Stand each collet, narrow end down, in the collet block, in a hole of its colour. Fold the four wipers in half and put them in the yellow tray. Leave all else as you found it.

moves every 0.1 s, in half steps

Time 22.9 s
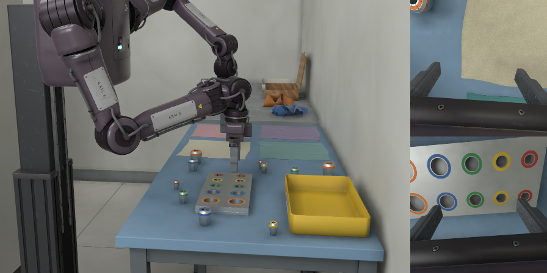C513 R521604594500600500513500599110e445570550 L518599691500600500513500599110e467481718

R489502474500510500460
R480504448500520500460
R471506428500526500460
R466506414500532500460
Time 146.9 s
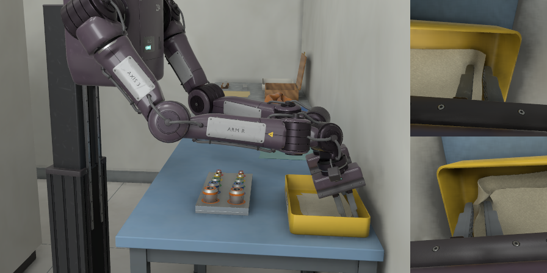C513 R587620532534594496407534511020e478558533 L592620577534594497593466489020e500563632

hold
hold
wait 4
R496488501 L497488503
R494468500 L494470502
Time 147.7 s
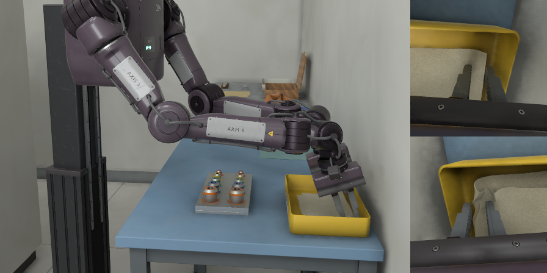C513 R587618532534594496407534511020e478559533 L592618577534594497593466489020e500563632

R488448502 L491452503
R480432505 L485438505
R466436512500500500530 L474438509500500500530
R445458519 L457454515
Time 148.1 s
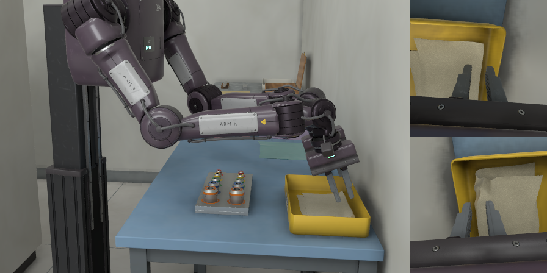C513 R581605533534594496407534511020e474562534 L587606578534594496593466489020e499564636

R430478524 L442472522
R424488526 L434484523
R423494527501502502500 L430492524501502502500
R420496526501504508500 L429494527501504508500
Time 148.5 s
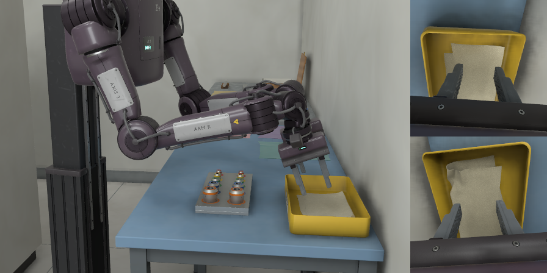C513 R564602539533594496407534512050e460569538 L572603583533594496594467488050e492569645

R420496526503504514500 L428494525502506512500
R421496527503506516500 L428496525503508516500
R419496528504508518500 L428496525504508518500e477508514
R417496529503510520500 L428494525505508520500
